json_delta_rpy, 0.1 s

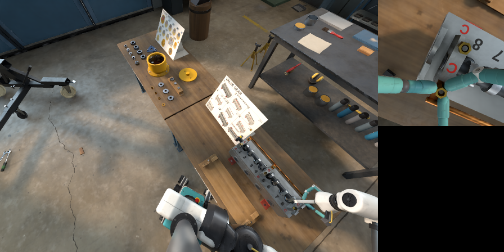R 334 -506 170, -1 1 -100, 56 83 1, 13, tips 0 -12 166, 12 5 168, -9 9 168. Base. Camera 87 17 1016, 39 21 -89, 46 -89 -1

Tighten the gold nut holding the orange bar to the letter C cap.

{"arm": {"grip": 0.13, "thumb": {"thumb_x": 0.0, "thumb_y": -6.2, "thumb_z": 1.2}, "index": {"index_x": 2.5, "index_y": 2.4, "index_z": 0.7}, "middle": {"middle_x": -5.5, "middle_y": 1.3, "middle_z": 0.7}}}
